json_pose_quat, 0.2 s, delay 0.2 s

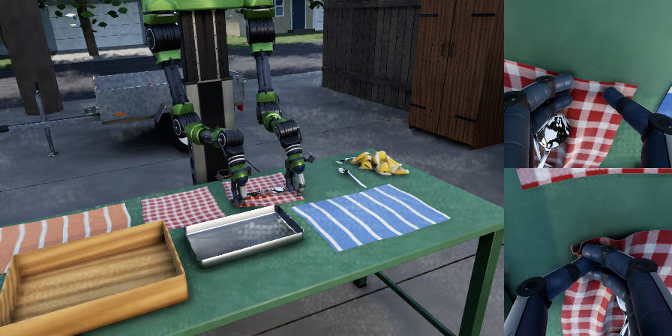R 602 -104 16, -2 0 -100, -100 -1 2, 0, tips 0 -2 141, 12 3 144, -12 3 144. L 610 122 17, 0 0 -100, 100 1 0, 32, tips 0 25 145, 12 -24 146, -12 -24 146. Base. Camera 1787 -504 673, -86 33 -39, 38 93 -5
{"right": {"position": [0.602, -0.104, 0.016], "rotation": [0.008, 0.709, -0.705, -0.009], "gripper": 0.000, "thumb": [0.000, -0.002, 0.141], "index": [0.012, 0.003, 0.144], "middle": [-0.012, 0.003, 0.144]}, "left": {"position": [0.610, 0.122, 0.017], "rotation": [0.000, 0.705, 0.710, -0.001], "gripper": 0.032, "thumb": [0.000, 0.025, 0.145], "index": [0.012, -0.024, 0.146], "middle": [-0.012, -0.024, 0.146]}, "base": [0.000, 0.000, 0.000]}

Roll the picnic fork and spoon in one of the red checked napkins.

{"right": {"position": [0.602, -0.104, 0.015], "thumb": [0.000, 0.009, 0.135], "index": [0.012, -0.006, 0.140], "middle": [-0.012, -0.007, 0.140]}, "left": {"position": [0.614, 0.122, 0.016], "rotation": [-0.004, 0.705, 0.710, -0.005], "gripper": 0.045, "thumb": [0.000, 0.031, 0.145], "index": [0.012, -0.031, 0.146], "middle": [-0.012, -0.031, 0.146]}}
